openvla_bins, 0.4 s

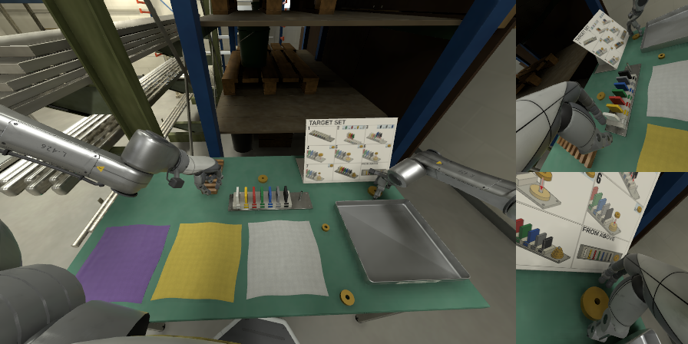R 547 79 792, 1 70 71, 59 -58 57, 74, tips 11 6 134, 26 96 135, 6 96 135, -11 43 71. L -149 55 565, 1 72 69, -70 50 -51, 7, tips 16 -34 134, 17 -68 135, 7 -47 80, -11 -43 71. Base. Head 10 44. Camera 634, 0 -72 -70

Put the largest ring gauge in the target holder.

128 130 130 128 128 128 182 128 128 128 128 128 128 128 128 128 128 128 128 128 128 128 128 128 128 16 128 128 128 128 128 128 128 128 128 128 128 128 128 128 128 128 128
